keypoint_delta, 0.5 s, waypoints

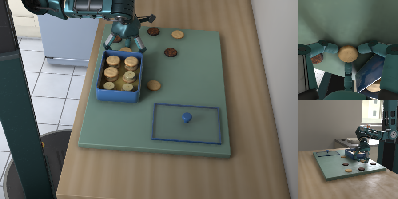R -42 906 1096, 0 100 1, -11 1 -99, 48, tips 0 -32 136, 28 16 137, -28 16 137. Base. Camera 1829, 3 72 70, 100 -4 0

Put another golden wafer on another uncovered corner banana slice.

R499501500500499490502499511t500505500i495496500m505496500 B500500500
